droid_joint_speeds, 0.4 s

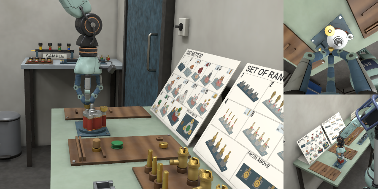R joints -10 11 127 -2 34 170, 352 64 92, 1 0 -100, -93 -37 -1, 8, tips 0 -12 147, 10 7 146, -10 7 146. Torso joints 277. Base. Camera 225 -1052 364, 27 94 -22, 96 -26 4

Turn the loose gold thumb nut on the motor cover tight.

[0.00, -0.04, -0.01, 0.01, 0.05, -0.76, 0.90, 0.000, 0.000, 0.000, 0.002, -0.001, 0.001, 0.000, 0.000, 0.000, 0.000, 0.000, 0.000, 0.000]
